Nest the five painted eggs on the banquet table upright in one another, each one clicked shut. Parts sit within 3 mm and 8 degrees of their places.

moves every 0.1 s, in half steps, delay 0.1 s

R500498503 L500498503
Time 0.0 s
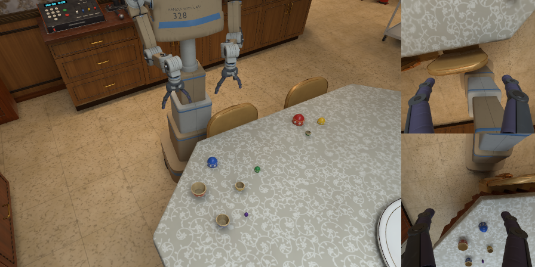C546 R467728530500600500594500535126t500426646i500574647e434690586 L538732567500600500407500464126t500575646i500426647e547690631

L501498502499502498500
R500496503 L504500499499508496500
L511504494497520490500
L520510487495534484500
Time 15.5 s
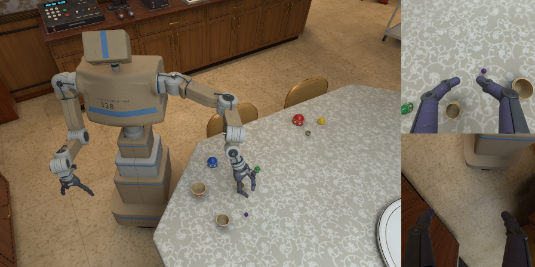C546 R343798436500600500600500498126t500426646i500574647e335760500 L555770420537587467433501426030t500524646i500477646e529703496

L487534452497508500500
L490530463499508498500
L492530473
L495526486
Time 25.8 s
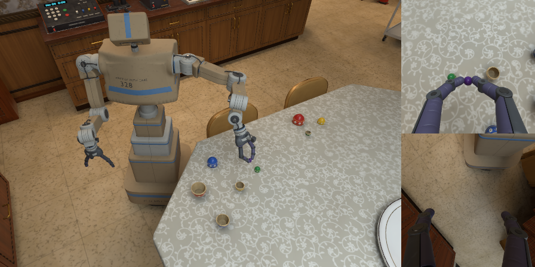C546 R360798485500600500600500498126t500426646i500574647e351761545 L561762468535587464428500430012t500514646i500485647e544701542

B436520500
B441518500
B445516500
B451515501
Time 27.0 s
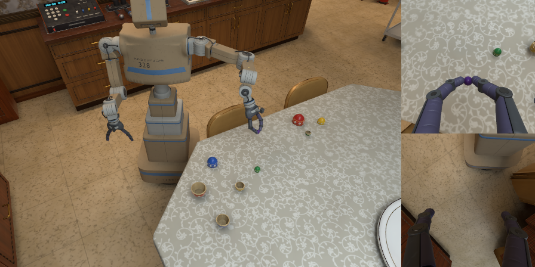C546 R376798531500600500600500498126t500426646i500574647e368760595 L577762515535587465428500430012t500514646i500485647e560701591

B486524500
B482530500
B479535499
B476540499
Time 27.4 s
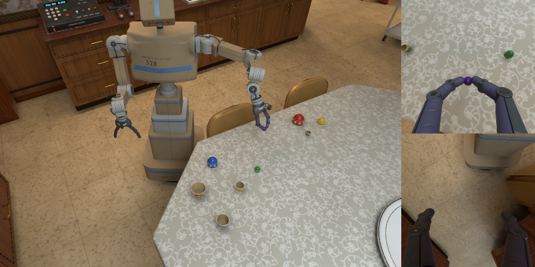C546 R388798538500600500600500498126t500426646i500574647e378761601 L589762522535587464428500430012t500514646i500485647e571701598

B473544500
B472547501
B471549500
B470550500
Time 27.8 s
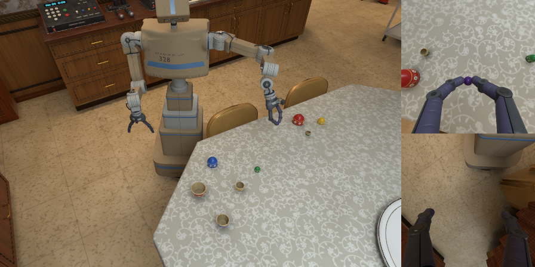C546 R408798550500600500600500498126t500426646i500574647e397761612 L609762533535587464428500430012t500514646i500485647e590701608

B470550500
B471549500
B473546500
B474543500
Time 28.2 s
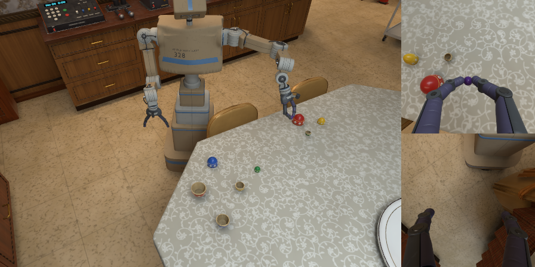C546 R430798562500600500600500498126t500426646i500574647e419761624 L631762545535587464428500430012t500514646i500485647e612701621

B477538500
B480533500
B483528500
B487522500
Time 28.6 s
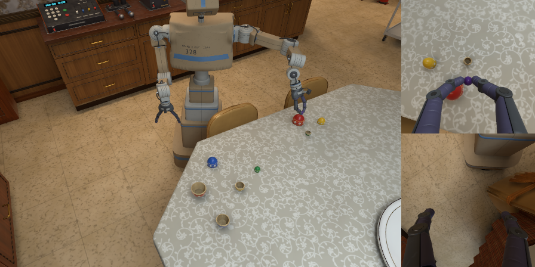C546 R446798572500600500600500498126t500426646i500574647e436761634 L647762555535587464428500430012t500514646i500485647e629701630

B491515500
B495508500
hold
hold
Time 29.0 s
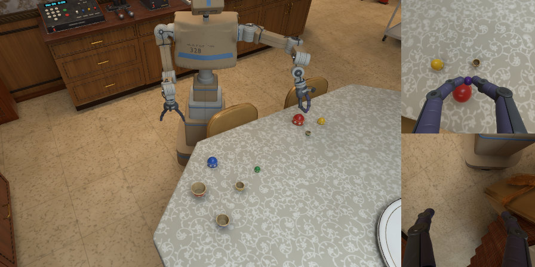C546 R452798575500600500600500498126t500426646i500574647e444760639 L653762558535587464428500430012t500514646i500485647e636701634

hold
hold
hold
hold
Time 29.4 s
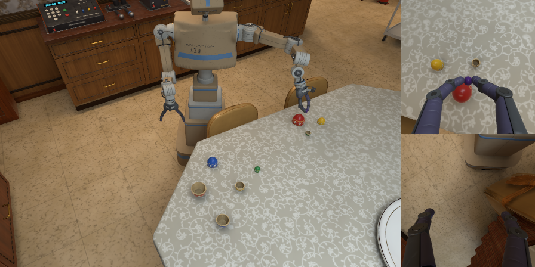C546 R452798575500600500600500498126t500426646i500574647e444761639 L653762558535587464428500430012t500514646i500485647e636701635

hold
L503512490
L509532478
L513544470
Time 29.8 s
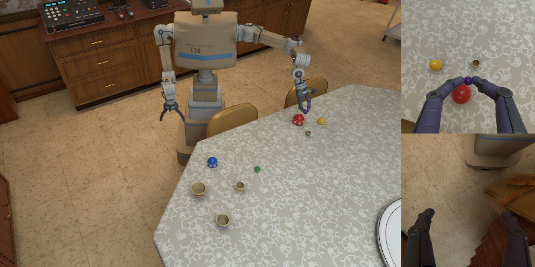C546 R452798575500600500600500498126t500426646i500574647e444761639 L654765556535587465428500430012t500514646i500485647e636701634

L512548466
L510546470
L509542478
L505536486
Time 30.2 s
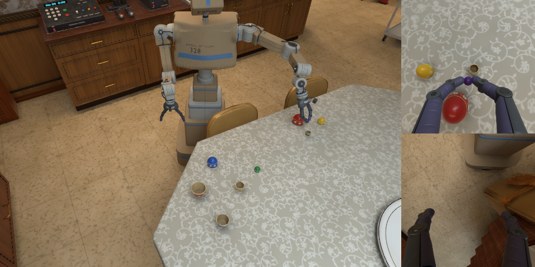C546 R452798575500600500600500498126t500426646i500574647e444761639 L657776549535587465428500430012t500514646i500485647e631706628

L501528492
L500522497
L500514500
L497506502
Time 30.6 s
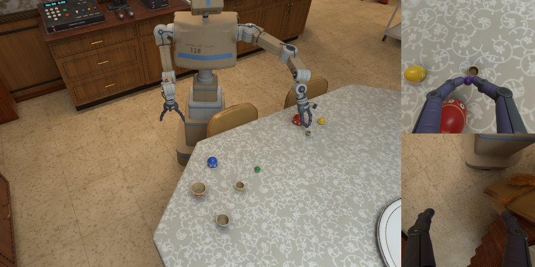C546 R452798575500600500600500498126t500426646i500574647e444761639 L658782547535587465428500430012t500514646i500485647e628709625

hold
hold
hold
L500496493
L502496483
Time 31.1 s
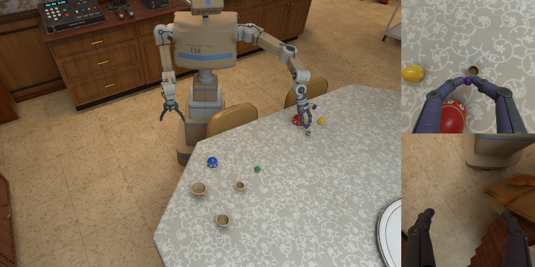C546 R452798575500600500600500498126t500426646i500574647e444761639 L658783547535587465428500430012t500514646i500485647e628710625

L502494476
L502496476
L502504483
L501510494
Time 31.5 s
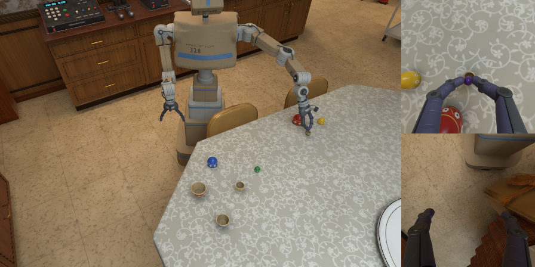C546 R452798575500600500600500498126t500426646i500574647e444761639 L659783542534587465428500430012t500514646i500485647e621709618

L498514501
L496512505
L496504505
L496498505
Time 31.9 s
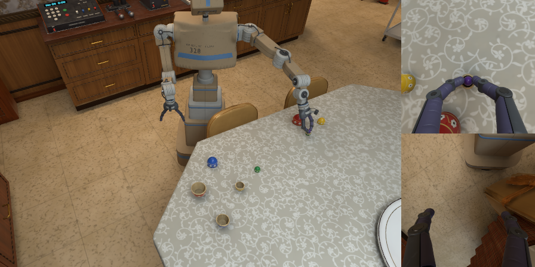C546 R452798575500600500600500498126t500426646i500574647e444761639 L659787540535587465428500430012t500514646i500485647e617711615

hold
hold
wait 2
L496494508
hold
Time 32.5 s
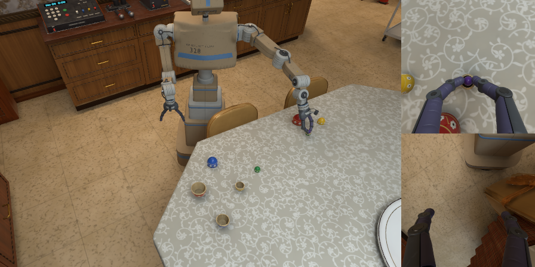C546 R452798575500600500600500498126t500426646i500574647e444761639 L659787540535587464428500430012t500514646i500485647e617711615

hold
hold
L495496506500498500500t500498499i500503499
L495494506500496500500t500499500i500501500
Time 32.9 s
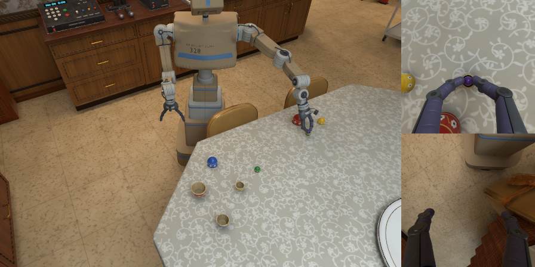C546 R452798575500600500600500498126t500426646i500574647e444761639 L659787540535587465428500430012t500514646i500485647e618711616

L496494505500496500500t500501500i500499500
L496494505500496500500t500503500i500497500
L496490505t500503500i500497500
L496484505
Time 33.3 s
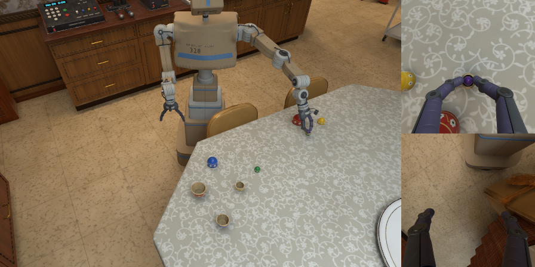C546 R452798575500600500600500498126t500426646i500574647e444761639 L659787541536587466431500428016t500516646i500484647e616711615

L496480505t500502500
L495480506t500501500
hold
L498492507
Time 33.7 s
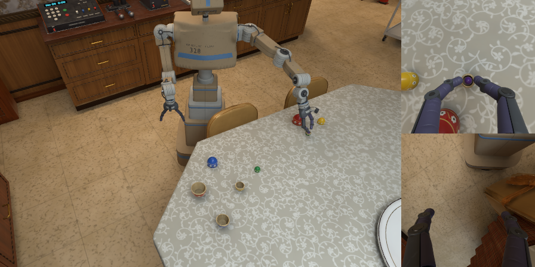C546 R452798575500600500600500498126t500426646i500574647e444761639 L659784541536587466431500428020t500519646i500482647e617710615

hold
hold
L491478512t500505500i500495500
L486460521498502501500t500511500i500489500
L477446540498504501500t500511500
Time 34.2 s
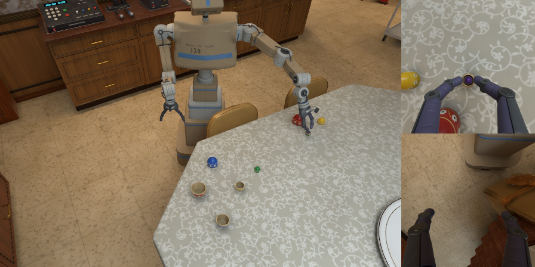C546 R452798575500600500600500498126t500426646i500574647e444761639 L659783541536587466431500428021t500519646i500481647e620709617

L468442551500506500500
L466436555500506500500
L469440548500506500500
L477450540
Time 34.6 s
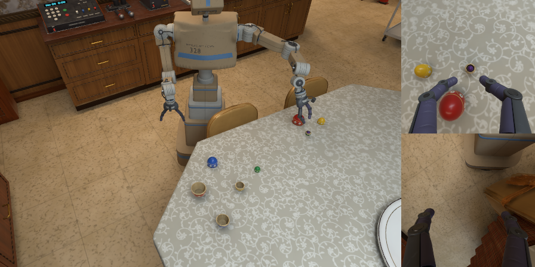C546 R452798575500600500600500498126t500426646i500574647e444761639 L653771550535586463428499431042t500530646i500471647e632704629

L483464528503502500500
L489478516503502500500
hold
hold
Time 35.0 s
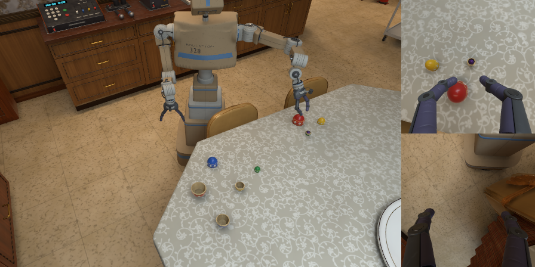C546 R452798575500600500600500498126t500426646i500574647e444760639 L649763556534586463426500433043t500530646i500471647e636702633

hold
L498496504
hold
B503496500
B508487500
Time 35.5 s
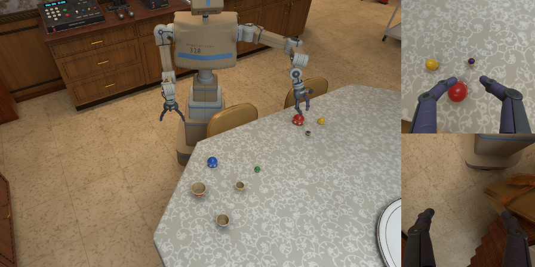C546 R452798575500600500600500498126t500426646i500574647e444761639 L650763556534587463426500433043t500530646i500471647e636701633

B513478500
B518470500
B523463499
B527456499
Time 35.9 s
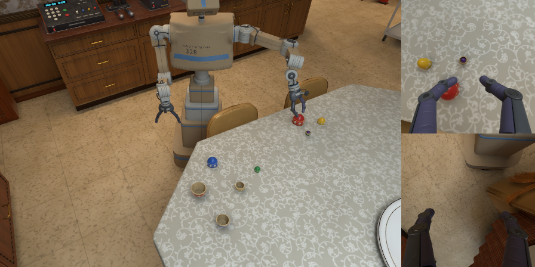C546 R443798570500600500600500498126t500426646i500574647e435760633 L641763551534587463426500433043t500530646i500471647e626701628

B530450500
B532447500
B534445499
B536442499
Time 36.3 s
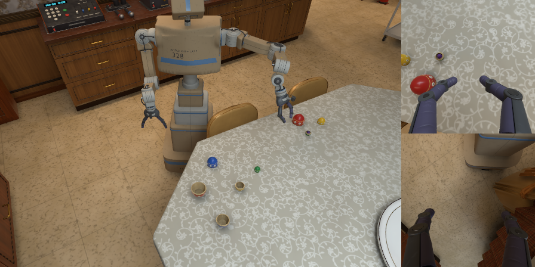C546 R421798557500600500600500498126t500426646i500574647e413761621 L619763538534587463426500433043t500530646i500471647e605701616

B535442499
B534444499
B532447499
B529453500
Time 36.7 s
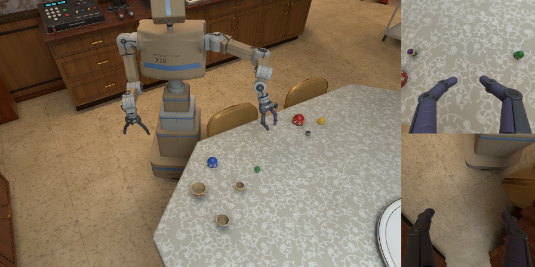C546 R396798543500600500600500497126t500426646i500574647e388761607 L593763523534587463426500433043t500530646i500471647e580701601

B526458500
B521465499
B516474499
B511481500
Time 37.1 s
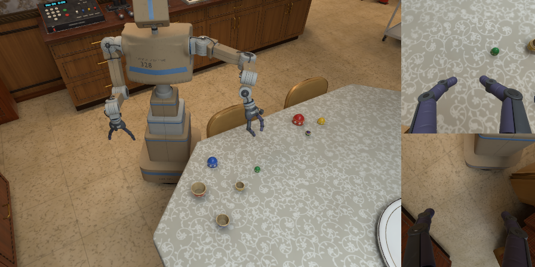C546 R377798532500600500600500497126t500426646i500574647e369761596 L574763512534587463426500433043t500530646i500471647e561702590

B506490500
B504497500
B510499500
B520497501
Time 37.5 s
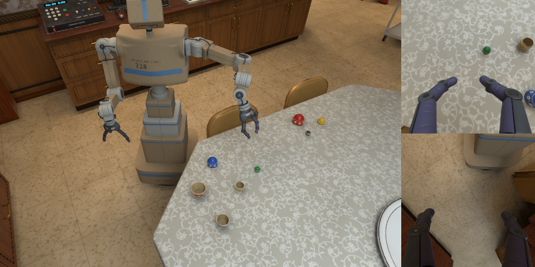C546 R371798529500600500600500497126t500426646i500574647e364761593 L569763509534587463426500433043t500530646i500471647e556701587

B528494501
B534493500
B537493500
B537493501
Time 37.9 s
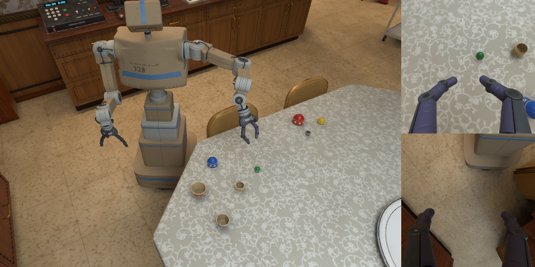C546 R369798517500600500600500497126t500426646i500574647e361760581 L567763498533587463426500433043t500530646i500471647e553702575

B533493501
B525495500
L498494507 B517497500
hold
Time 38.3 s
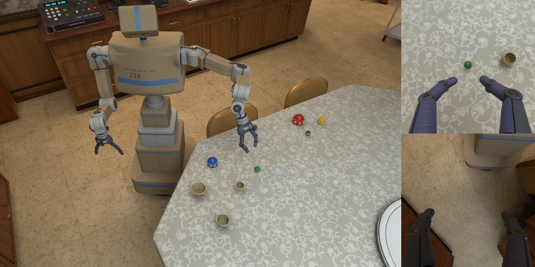C546 R366798503500600500600500497126t500426646i500574647e358761567 L564763484534587463426500433043t500530646i500471647e550701562

hold
hold
hold
hold
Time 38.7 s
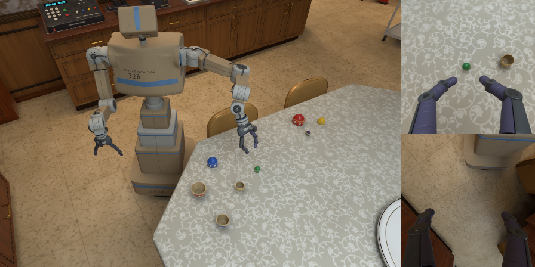C546 R366798502500600500600500498126t500426646i500574647e358761566 L564763483534587463426500433043t500530646i500471647e550701560

hold
hold
hold
L508512494500498500500
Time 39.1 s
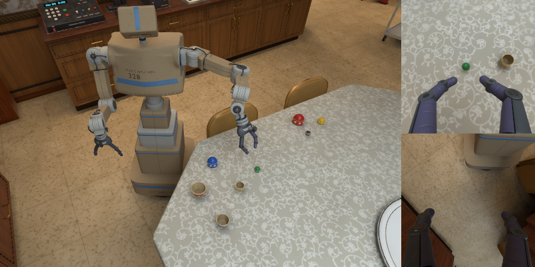C546 R366798502500600500600500498126t500426646i500574647e358761565 L564763482534587463426500433043t500530646i500471647e550702560

L520532483500494500500
L529544476500492500500
L532550473499490498500
L529546476499492498500
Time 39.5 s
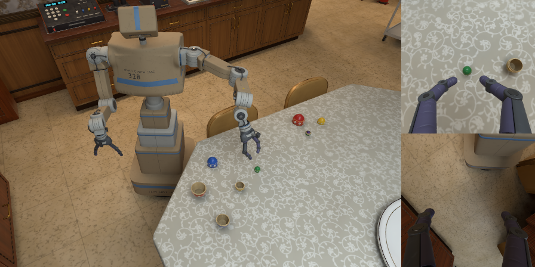C546 R366798502500600500600500498126t500426646i500574647e358761566 L569771478535587465429500429043t500530646i500471647e547704556

L523542480499492498500
L516536488
L508530494497498500500
L503524500
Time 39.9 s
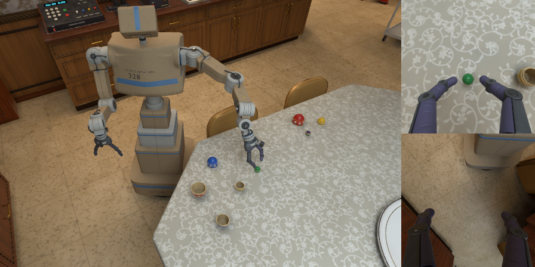C546 R366798502500600500600500498126t500426646i500574647e358761566 L574781474537587467433500426043t500530646i500471647e542708550

L498516501
L497506502
hold
hold
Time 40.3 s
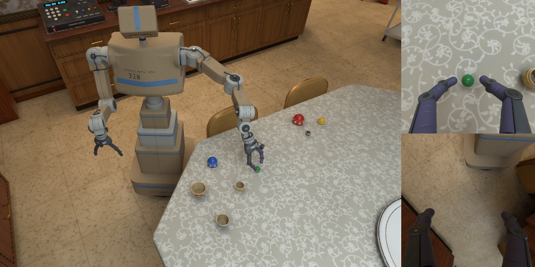C546 R366798502500600500600500498126t500426646i500574647e358761566 L574784473537587466433500426043t500530646i500471647e541710550

L498496504
hold
hold
L497496502
L497496500
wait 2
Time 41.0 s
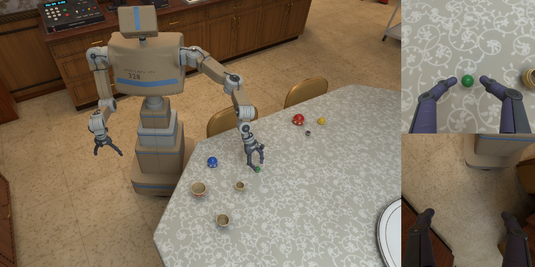C546 R366798502500600500600500498126t500426646i500574647e358761566 L574785473537587466433500426043t500530646i500471647e541710550

hold
L498502504
L498510504
L498520504
L500524503
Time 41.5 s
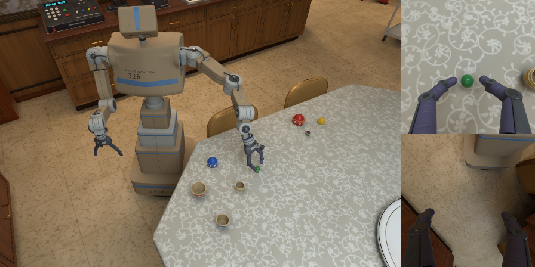C546 R366798502500600500600500498126t500426646i500574647e358761566 L574786473537587466433500426043t500530646i500471647e540711549

L498522504
L497514502
L498506504
hold
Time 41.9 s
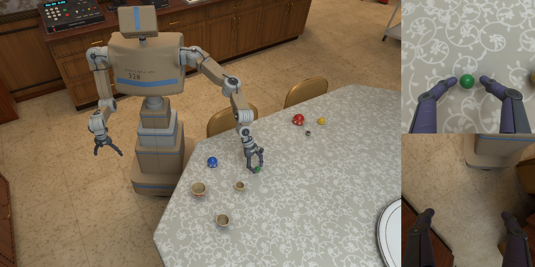C546 R366798502500600500600500498126t500426646i500574647e358761566 L574791473537587466433500426043t500530646i500471647e539713548

hold
hold
Lt500494500i500506500
hold
Li500506500
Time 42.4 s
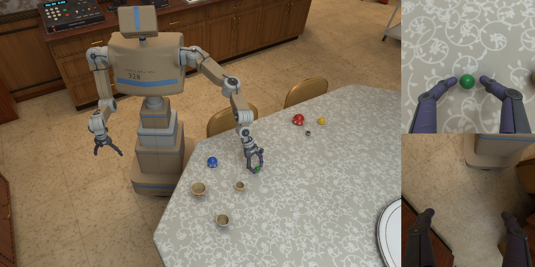C546 R366798502500600500600500498126t500426646i500574647e358761566 L575792473537587466433500426041t500529646i500472647e538714548

Lt500494500i500506500
Lt500494500i500506500
Li500506500
Lt500499499i500503499
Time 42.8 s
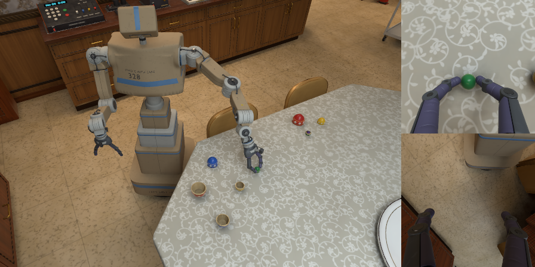C546 R366798502500600500600500498126t500426646i500574647e358761566 L575792473537587466433500426026t500522646i500479647e538714548

Lt500496498i500508497
Lt500492497i500512495
Lt500490497i500514495
L497494502
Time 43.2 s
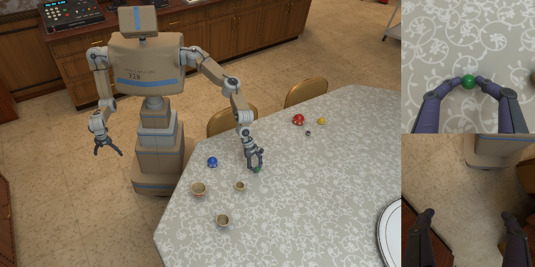C546 R366798502500600500600500498126t500426646i500574647e358761566 L575792473537587466433500426023t500521646i500481646e538714548

L497488502
L493476508t500492498i500510497
L489462516t500495498i500506498
L484444525t500496499i500505499
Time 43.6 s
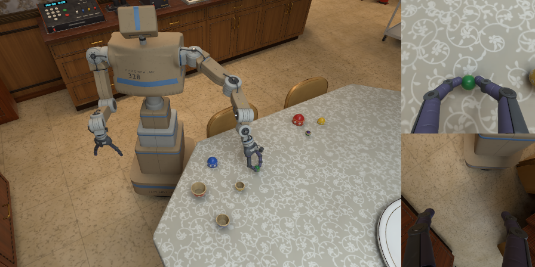C546 R366798502500600500600500498126t500426646i500574647e358761566 L574789474537587466433500426022t500520646i500482646e540713549

L478424534
L476416538t500495498i500507498
L475416536t500494498i500509497
L478426531t500493498i500510497
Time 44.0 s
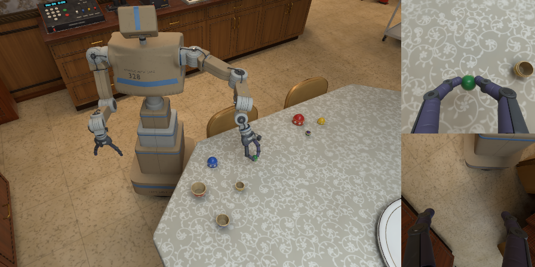C546 R366798502500600500600500498126t500426646i500574647e358761566 L570773480537586466433500426022t500520646i500481647e547706557

L484442522t500493498i500512496
L489462516t500492497i500513495
L493482508
Lt500495498i500508497
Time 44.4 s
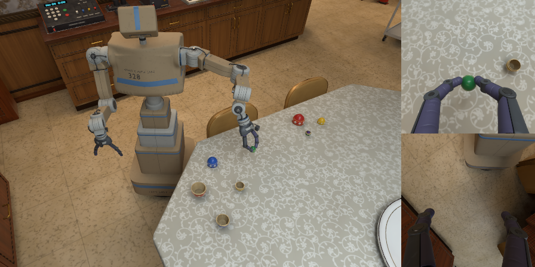C546 R366798502500600500600500498126t500426646i500574647e358760565 L567763484537586466433500426021t500519646i500482646e550702560

Lt500497499i500504499
hold
L498508504
L498528504
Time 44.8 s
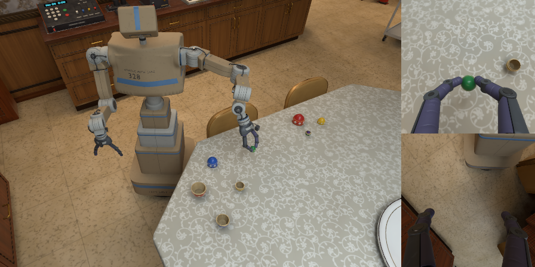C546 R366798502500600500600500498126t500426646i500574647e358761566 L567763484537587466433500426021t500520646i500482646e550702559

L497548502500504500500
L497560502500506500500
L500562503500506500500t500496499i500506498
L500556503499506498500t500495499i500507498
